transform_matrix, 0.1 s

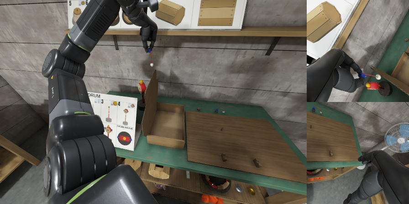R 419 -195 278, 0 0 -100, 100 0 0, 96, tips 15 -12 123, 21 106 124, 4 106 125, -13 107 122, -28 104 102. L 403 479 481, 8 18 -98, -98 -15 -10, 2, tips 16 -34 124, 17 -57 126, 6 -45 63, -10 -43 56, -22 -41 51. Base. Head 48 38. Camera 60 66 602, 51 58 -63, 74 -67 -2
right matrix: 0.000 1.000 -0.002 0.419 1.000 0.000 -0.001 -0.195 -0.001 -0.002 -1.000 0.278; gripper: 0.096; thumb: 0.015 -0.012 0.123; index: 0.021 0.106 0.124; middle: 0.004 0.106 0.125; ring: -0.013 0.107 0.122; little: -0.028 0.104 0.102
left matrix: 0.165 -0.983 0.077 0.403 -0.973 -0.149 0.178 0.479 -0.163 -0.104 -0.981 0.481; gripper: 0.002; thumb: 0.016 -0.034 0.124; index: 0.017 -0.057 0.126; middle: 0.006 -0.045 0.063; ring: -0.010 -0.043 0.056; little: -0.022 -0.041 0.051
base: 0.000 0.000 0.000
head: 0.837 0.663

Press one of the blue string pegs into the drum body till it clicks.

left matrix: 0.165 -0.983 0.076 0.403 -0.973 -0.149 0.178 0.479 -0.163 -0.104 -0.981 0.481; gripper: 0.000; thumb: 0.017 -0.045 0.121; index: 0.018 -0.044 0.122; ring: -0.011 -0.043 0.056; little: -0.021 -0.041 0.051
head: 0.836 0.663
